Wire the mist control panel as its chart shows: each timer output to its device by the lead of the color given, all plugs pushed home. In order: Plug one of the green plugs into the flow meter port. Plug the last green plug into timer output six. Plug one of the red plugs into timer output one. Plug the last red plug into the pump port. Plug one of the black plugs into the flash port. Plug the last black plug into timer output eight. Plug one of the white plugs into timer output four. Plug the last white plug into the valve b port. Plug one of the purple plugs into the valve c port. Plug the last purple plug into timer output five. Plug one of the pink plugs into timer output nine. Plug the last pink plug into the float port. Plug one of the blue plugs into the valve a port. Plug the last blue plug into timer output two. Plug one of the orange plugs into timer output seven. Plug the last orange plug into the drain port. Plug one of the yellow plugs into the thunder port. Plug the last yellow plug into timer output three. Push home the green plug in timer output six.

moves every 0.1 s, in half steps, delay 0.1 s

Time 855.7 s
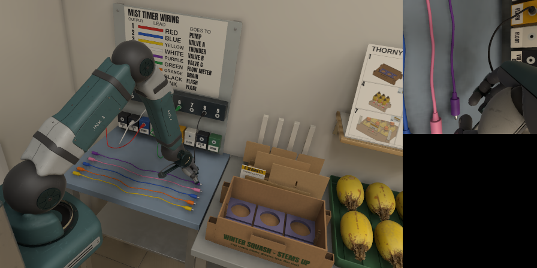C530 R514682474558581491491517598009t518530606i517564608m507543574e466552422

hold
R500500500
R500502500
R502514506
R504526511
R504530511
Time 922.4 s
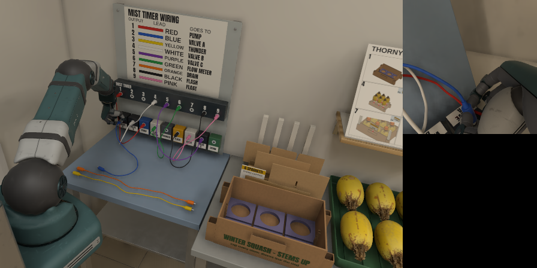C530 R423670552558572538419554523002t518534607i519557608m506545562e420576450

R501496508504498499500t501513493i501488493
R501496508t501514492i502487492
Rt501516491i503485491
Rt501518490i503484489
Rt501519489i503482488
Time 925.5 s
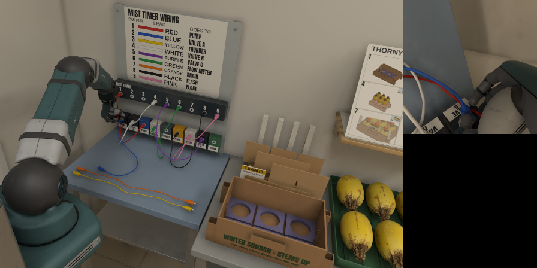C530 R421665550558571540419553523007t518531606i518563607m506543574e419568446

R471442427500506506500
R473436420500508506500
R476434417501508508500t500499500i500501500
R475436415499510509500t500498500
R476440415500514511500
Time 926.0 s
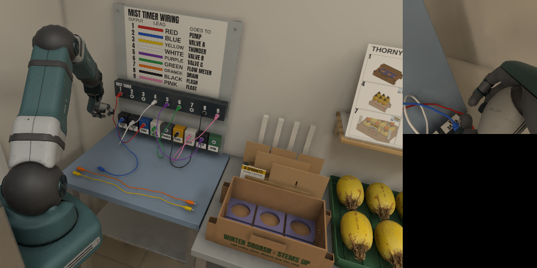C530 R414649529556574538417548529008t518531606i518564608m506543574e417544429

R481460424501520515500t500499500
R490486442500528517500
R498508458499532520500
R502520470501532519500
R503522473502532518500
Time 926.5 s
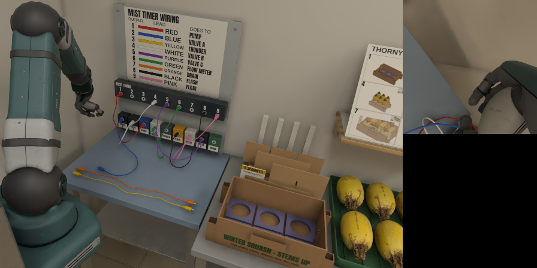C530 R410644512551581527420535548009t518529606i518564608m506543574e418535418

R503522473502532518500
R504522475501532519500
R504524475501532521500
R505524473503532520500
R505522473503532520500
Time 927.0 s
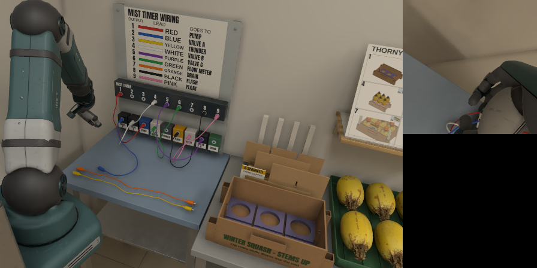C530 R411650505543589515432521570009t518529606i518564608m506543574e418534417

R505522473501530521500
R505524473501530521500
R506524475503530520500
R506522475503530520500
R507522472501530521500
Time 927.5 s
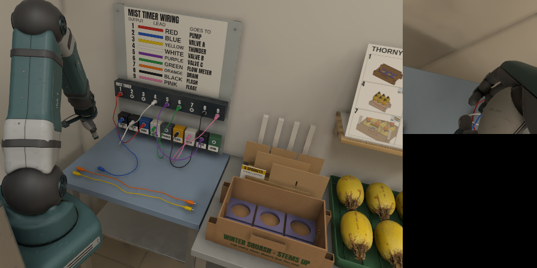C530 R411657497526596506455507589009t518529606i518564608m506543574e420534416

R507524472501530521500
R505524473504530522500
R505524473504530522500
R507524472503530520500
R507524472502530523500
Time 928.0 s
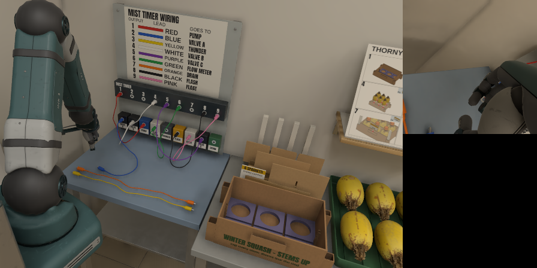C530 R412663490509600504480498598009t518529606i518564608m506543574e420534417

R507524472502530523500
R507524472504528522500
R507526472504528522500
R506526470504528522500
R507526472504528522500
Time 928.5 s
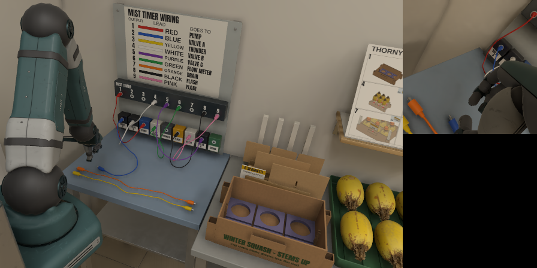C530 R413670482489599507509494599009t518529606i518564608m506543574e421537421

R508526476503530525500
R510528486503530525500
R511530500504528522500
R514532514503526520500
R516534526505524519500
